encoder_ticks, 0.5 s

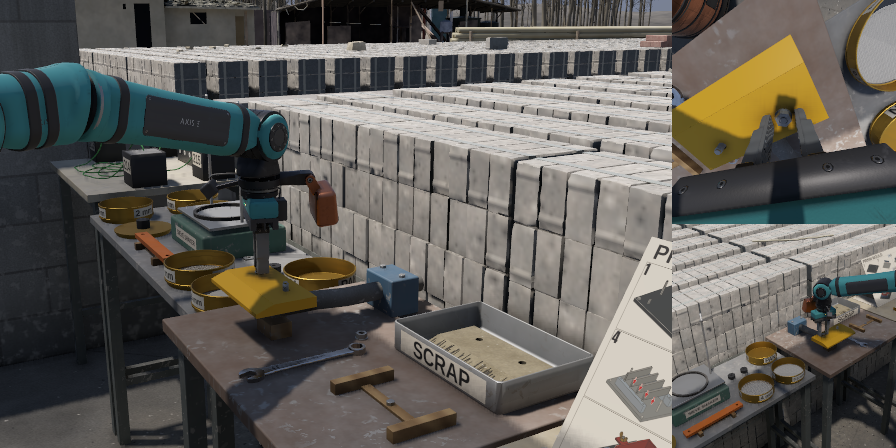R joints -31 11 92 0 77 43, 662 368 111, 0 0 -100, 20 98 0, 28. Camera 252 -833 511, 40 88 -25, 91 -42 -1
1690,2172,3092,2048,2927,2538,28

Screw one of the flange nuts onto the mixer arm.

1689,2171,3095,2047,2924,1692,28
